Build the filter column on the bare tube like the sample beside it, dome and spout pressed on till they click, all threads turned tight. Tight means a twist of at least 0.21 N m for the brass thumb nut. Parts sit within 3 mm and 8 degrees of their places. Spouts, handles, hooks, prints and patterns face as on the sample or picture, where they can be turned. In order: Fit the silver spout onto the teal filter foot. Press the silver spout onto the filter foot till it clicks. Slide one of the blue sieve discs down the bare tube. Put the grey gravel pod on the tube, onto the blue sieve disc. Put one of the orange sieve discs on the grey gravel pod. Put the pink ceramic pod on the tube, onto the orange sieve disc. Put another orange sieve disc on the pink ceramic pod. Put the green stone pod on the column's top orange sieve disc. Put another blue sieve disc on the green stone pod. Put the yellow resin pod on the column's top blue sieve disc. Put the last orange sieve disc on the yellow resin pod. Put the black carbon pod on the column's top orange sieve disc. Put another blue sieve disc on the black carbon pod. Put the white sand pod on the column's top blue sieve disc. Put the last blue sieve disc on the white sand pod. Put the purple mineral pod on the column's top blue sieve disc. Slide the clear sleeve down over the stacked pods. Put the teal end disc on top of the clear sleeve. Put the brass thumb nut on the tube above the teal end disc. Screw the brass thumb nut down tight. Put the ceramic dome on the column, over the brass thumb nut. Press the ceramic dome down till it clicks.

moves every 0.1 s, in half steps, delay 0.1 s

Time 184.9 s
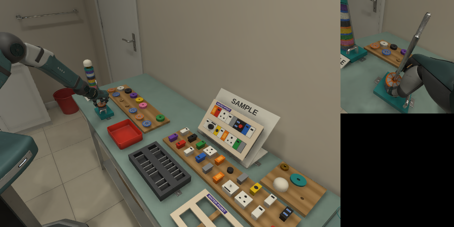C534 R396661511475592530576500565029t515516624i515576625m506544564e367548418

Rt500499500i500501500
Rt500497500i500503500
Rt500496500i500504500
hold
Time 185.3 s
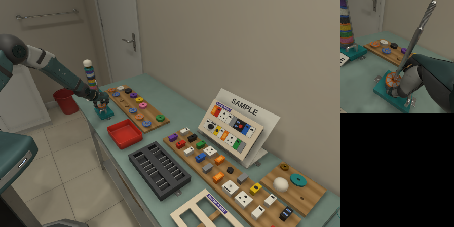C534 R396663511475592530576500565032t515514624i515578626m506544564e367550419

Rt500499500i500502500m500499504
Rm500500506
Rm500499507
Rm500500506
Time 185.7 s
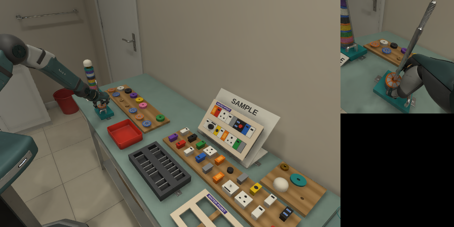C534 R396663510475592530576500565035t514512624i515581626m506544569e367550419

hold
hold
R500492500t500498500i500502500m500500501
R503482499
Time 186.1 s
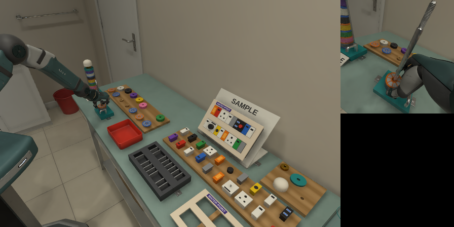C534 R396662510475592530576500565035t515512624i515581626m506544573e367550419

R521470495500504500500
R544464491500508500500
R570468494500512500500
R591476502500514500500t501500500
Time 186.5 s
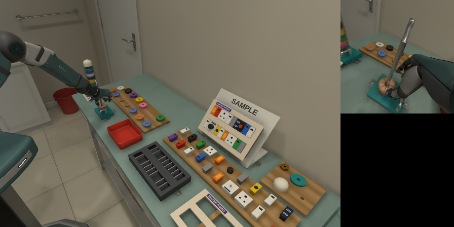C534 R404656509476592531579500561037t514511624i515583626m506543574e370547416

R600488512500514500500
R604498520500512500500
R602508523500512500500
R602512523500512500500
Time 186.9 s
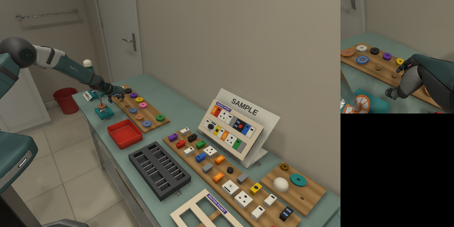C534 R422655512479592532584500554037t515511624i515583626m506543574e376551416

R601516521500512500500
R602518519501510498500
R601520514501510498500
R595520510503510499500
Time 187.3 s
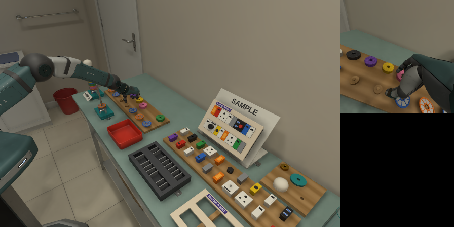C534 R443658517481592533588501548037t515511624i515583626m506543574e385565419

R573518504503508499500
R545516500501506498500
R522510498
hold
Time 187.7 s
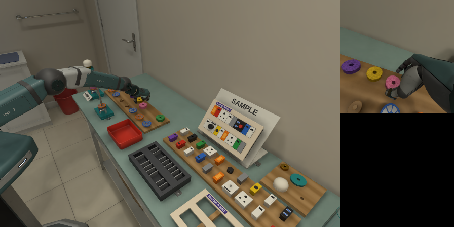C534 R456662518483592535590500543037t515511624i515583626m506543574e391579420

hold
hold
R500514500500500500500
R500528500
R500532500t500505500i500496500m500500499
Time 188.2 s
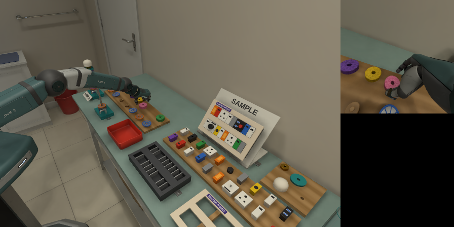C534 R456663518483592535590500543037t515511624i515583626m506543574e391581420

R500524500t500503500i500498500m500500501
R501514498t500504500i501497500m500500499
Rt499500500i501500500m500500501
Rt500499500
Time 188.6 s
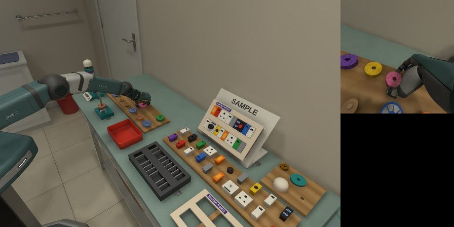C534 R457668518483592535590500543032t515514624i515580626m506544574e392585420

Rt500504500i500495500
hold
hold
Rt500502500m500500499
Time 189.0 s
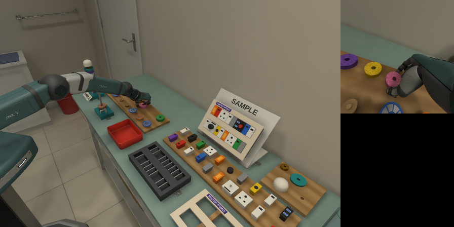C534 R457668518483592535590500543030t515515624i515577626m506543575e392585420

Rt500506499i500493499m500500497
Rt500508499i500492499
Rt500509499i500491499m500500497
Ri501491499m500500497
Rm500500497
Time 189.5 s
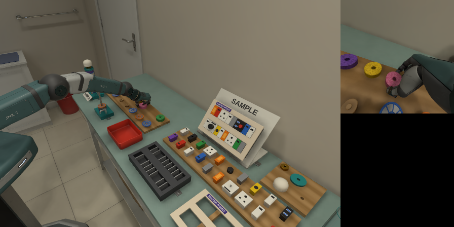C534 R457668518483592535590500543029t515516624i515576626m506544571e392585420

Rm500500497
hold
Rt500509499m500500497
R500492500
R496480499m500500497
R484456498
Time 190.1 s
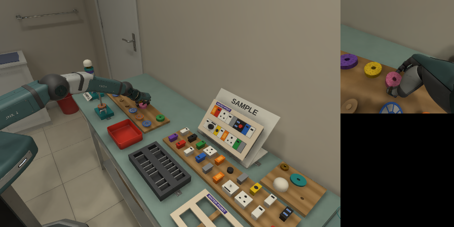C534 R457667518483592535590500543029t515516624i515576626m506544566e392583420

R467434496500498500500m500501498
R447418493500494500500
R431416489500492500500
R421416488500492500500
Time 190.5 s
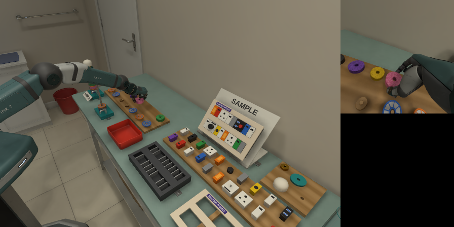C534 R451656517483592535589500545029t515516624i515576626m506544564e388570419

R417418488499490502500
R416418490497490501500
R415418492497490501500
R416420490500490500500
